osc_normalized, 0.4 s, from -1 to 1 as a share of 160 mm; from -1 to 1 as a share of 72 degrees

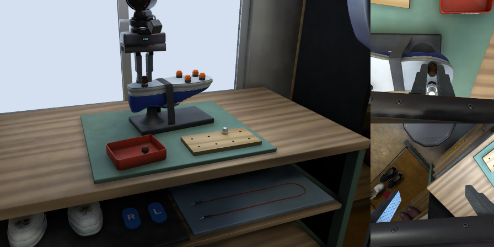R 307 5 380, 0 0 -100, 0 100 0, 110. L 316 584 169, -1 0 -100, -62 78 1, 15. Base. Camera -504 235 406, 89 25 -39, 28 -96 1

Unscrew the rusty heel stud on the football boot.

[0.000, 0.000, 0.000, 0.000, 0.000, 0.000, -1.00, 0.000, 0.000, 0.000, 0.000, 0.001, -0.009, 0.53, 0.000, 0.000, 0.000]
